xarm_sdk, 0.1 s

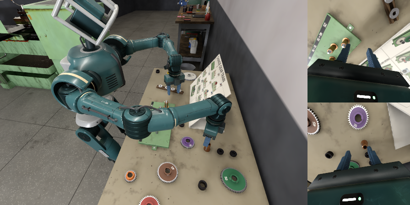R 601 -181 107, -1 -1 -100, 25 97 -1, 50. L 415 131 112, 1 -1 -100, 88 47 0, 50. Base. Camera 464 -624 687, -17 73 -66, 98 20 -3
right.set_servo_cartesian([600.6, -181.4, 106.9, -179.5, -0.6, 165.6])
right.set_gripper_position(384)
left.set_servo_cartesian([414.9, 131.2, 112.2, 179.9, 0.5, 117.8])
left.set_gripper_position(390)
base.move(0.0, 0.0, 0.0)

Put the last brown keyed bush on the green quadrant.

right.set_servo_cartesian([614.1, -167.1, 77.9, -179.8, -0.2, 166.6])
left.set_servo_cartesian([425.9, 185.4, 112.2, 179.8, 0.1, 125.8])
